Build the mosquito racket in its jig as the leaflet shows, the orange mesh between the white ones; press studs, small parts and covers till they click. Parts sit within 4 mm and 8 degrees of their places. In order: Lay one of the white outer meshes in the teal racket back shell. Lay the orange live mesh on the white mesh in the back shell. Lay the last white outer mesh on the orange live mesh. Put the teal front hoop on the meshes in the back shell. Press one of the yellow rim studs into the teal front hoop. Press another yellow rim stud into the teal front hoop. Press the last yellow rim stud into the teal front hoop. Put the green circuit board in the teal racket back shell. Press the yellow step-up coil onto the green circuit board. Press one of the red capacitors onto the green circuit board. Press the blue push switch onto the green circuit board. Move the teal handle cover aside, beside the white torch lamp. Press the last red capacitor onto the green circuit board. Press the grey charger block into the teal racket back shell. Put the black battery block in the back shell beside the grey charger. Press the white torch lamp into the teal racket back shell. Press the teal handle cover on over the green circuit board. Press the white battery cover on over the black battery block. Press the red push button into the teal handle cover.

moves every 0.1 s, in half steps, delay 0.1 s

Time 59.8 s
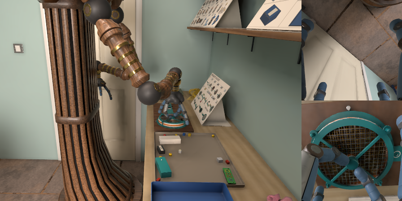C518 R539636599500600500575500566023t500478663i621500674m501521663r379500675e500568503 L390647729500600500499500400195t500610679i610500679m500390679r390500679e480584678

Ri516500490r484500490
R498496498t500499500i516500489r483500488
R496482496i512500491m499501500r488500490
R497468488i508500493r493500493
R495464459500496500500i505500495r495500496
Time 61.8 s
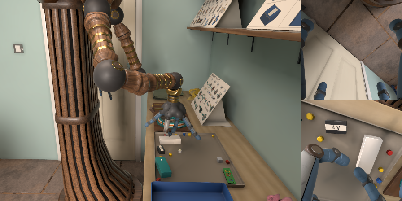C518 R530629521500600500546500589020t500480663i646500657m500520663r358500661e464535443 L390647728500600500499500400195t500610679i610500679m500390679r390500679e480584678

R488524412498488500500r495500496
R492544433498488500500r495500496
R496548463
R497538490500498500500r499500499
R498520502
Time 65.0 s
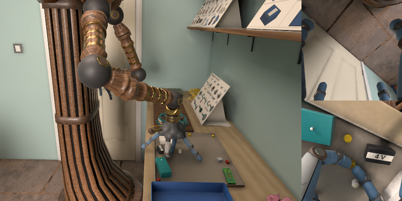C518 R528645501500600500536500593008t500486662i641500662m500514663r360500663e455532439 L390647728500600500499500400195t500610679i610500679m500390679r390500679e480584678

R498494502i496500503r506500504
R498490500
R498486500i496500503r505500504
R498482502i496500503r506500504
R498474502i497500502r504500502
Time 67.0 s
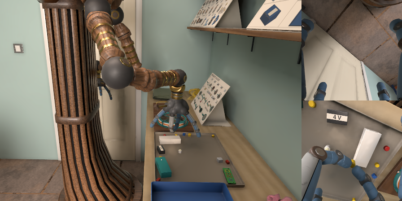C518 R535625529499600500540500592008t500486663i627500671m500514663r374500671e475535447 L390647728500600500499500400195t500610679i610500679m500390679r390500679e480584678

R521500599500504500500
R521498599500504500500
R523498597500504498500e568528570
R523500597500504498500
R521498599
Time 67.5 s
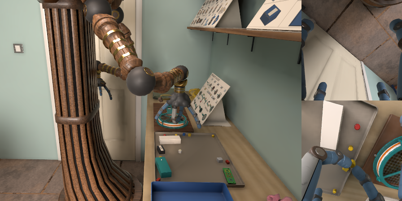C518 R541625556499600500544501590008t500486663i626500672m500514663r374500671e494545465 L390647728500600500499500400195t500610679i610500679m500390679r390500679e480584678

R521498597500504498500
R521498597500504498500
R519500597500504498500
R521500597502504498500e549510584
R521498597502504498500e547504584
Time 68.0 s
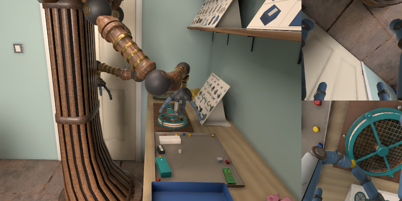C518 R548625584499600499547501588008t500486663i626500672m500514663r374500671e509552488 L390647728500600500499500400195t500610679i610500679m500390679r390500679e480584678

R521498595e543502585
R522500593502504498500e538500587
R520508587
R517516576502502496500
R511524546502502496500
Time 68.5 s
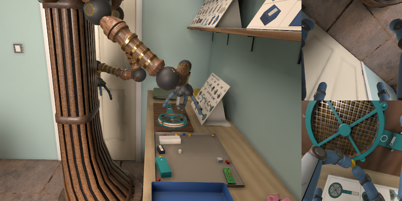C518 R554626610498600499550501587008t500486663i626500672m500514663r374500671e521552512 L390647729500600500499500400195t500610679i610500679m500390679r390500679e480584678

R504528517
R500518500
hold
hold
hold
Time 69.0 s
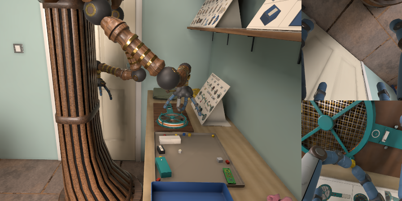C518 R555631616500600500551500586008t500486663i626500672m500514663r374500671e521554518 L390647728500600500499500400195t500610679i610500679m500390679r390500679e480584678

hold
hold
R498498496
R499498494
hold
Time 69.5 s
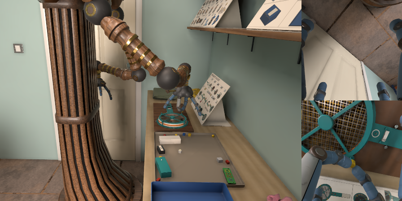C518 R555631616500600500551500586008t500486663i626500672m500514663r374500671e521554518 L390647729500600500499500400195t500610679i610500679m500390679r390500679e479584678

hold
hold
R496502500
R496506498
R496508498
R498508498
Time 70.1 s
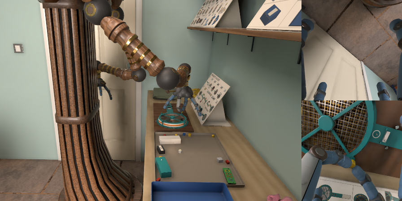C518 R555632616500600500551500586008t500486663i626500672m500514663r374500671e521554518 L390647729500600500499500400195t500610679i610500679m500390679r390500679e479584678

R498510498
R498512498
R496510498
R496508498
hold
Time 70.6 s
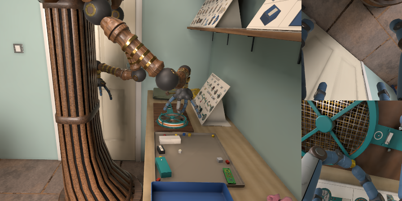C518 R555635616500600500551500586008t500486662i626500672m500514663r374500671e520555518 L390647729500600500499500400195t500610679i610500679m500390679r390500679e479584678

R498504498
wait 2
Rt500501499m499498499
Rt500500501m500499500
Rt500499500m500501500
Rt500498500m500502500
Rt500497500m500503500
Rt500497500m500504500
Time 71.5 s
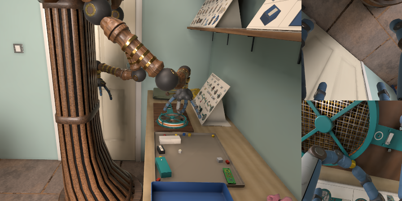C518 R555636616500600500551500586010t500485662i626500672m500515661r374500671e520556518 L390647729500600500499500400195t500610679i610500679m500390679r390500679e480584678

Rt500498500m500503501
Ri501500499r499500499
R496488498t500499501i510500493r490500494
R496474496i514500490r485500491e510488497
R492466479500502500500t500499501i515500489r485500490e506488479
